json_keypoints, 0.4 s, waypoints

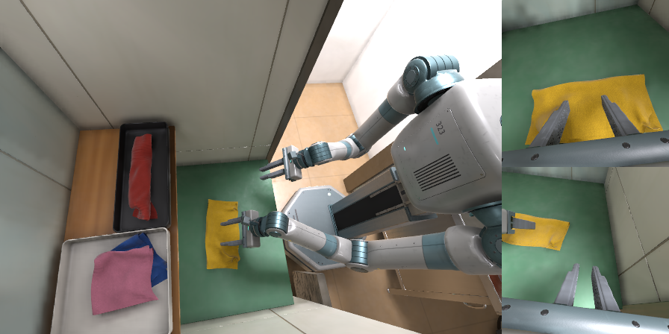R 509 -150 911, 66 -6 -75, -9 -100 0, 26. L 690 64 838, 66 -7 -75, -9 -100 1, 66. Base. Camera 723 210 1850, -16 -38 -91, -98 14 12
{"right": {"points": [430.0, -142.5, 1000.7, 511.3, -127.1, 910.9, 507.2, -172.7, 911.0]}, "left": {"points": [611.3, 72.4, 927.9, 686.2, 21.6, 838.2, 694.2, 107.3, 837.6]}, "base": [0.0, 0.0, 0.000]}

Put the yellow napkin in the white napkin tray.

{"right": {"points": [430.0, -142.4, 1000.6, 511.3, -127.0, 910.8, 507.2, -172.6, 910.9]}, "left": {"points": [616.0, 64.9, 907.0, 691.0, 13.9, 817.3, 699.1, 99.6, 816.7]}, "base": [0.1, -0.1, 0.000]}
